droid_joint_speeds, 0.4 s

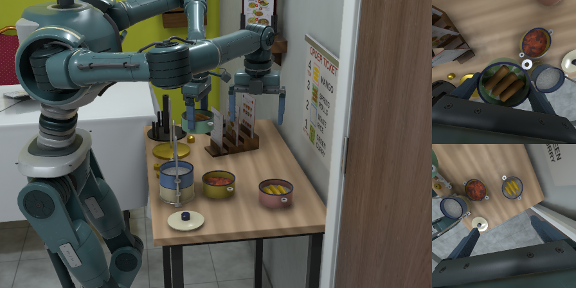R joints 99 28 -95 83 -81 90 -27, 519 -119 272, 0 1 -100, 99 -13 0, 110. L joints 107 32 -117 121 -87 68 -112, 355 100 181, 0 0 -100, -30 -95 0, 95. Torso joints 457. Base. Camera 463 -1502 812, -3 91 -41, 100 3 -1

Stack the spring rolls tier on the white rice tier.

[0.00, 0.00, 0.00, 0.00, 0.00, 0.00, 0.00, 0.00, 0.23, -0.37, 0.46, -0.11, 0.50, 0.30, -0.43, 0.21, 0.001, 0.000, 0.000, 0.000]
